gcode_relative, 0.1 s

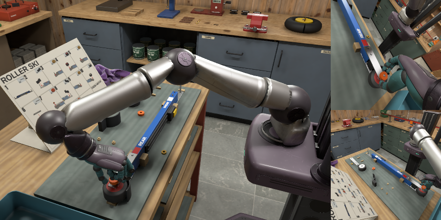R 486 320 91, 0 1 -100, -83 -56 0, 33, tips 15 23 124, 24 71 125, 6 71 125, -10 40 66, -21 39 60. Base. Camera 176 784 676, 27 -79 -55, -94 -33 1

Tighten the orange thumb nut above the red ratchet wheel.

G91 G1 X0.0 Y0.0 Z0.0 A0.0 B0.0 C0.0 S32.4
M100 (thumb) 0.0 1.0 0.0
M100 (index) 0.0 -1.0 0.0
M100 (middle) 0.0 -0.9 0.0
